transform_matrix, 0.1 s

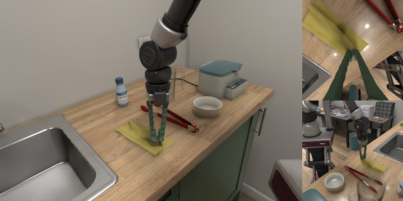R 334 436 41, -4 6 -100, 19 -98 -6, 2. Camera -135 401 422, 88 9 -47, 6 -100 -7
matrix: 0.981 0.188 -0.042 0.334 0.191 -0.980 0.058 0.436 -0.031 -0.065 -0.997 0.041; gripper: 0.002

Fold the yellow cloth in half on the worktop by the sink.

matrix: 0.945 0.318 -0.081 0.343 0.325 -0.941 0.098 0.420 -0.045 -0.119 -0.992 0.044; gripper: 0.005
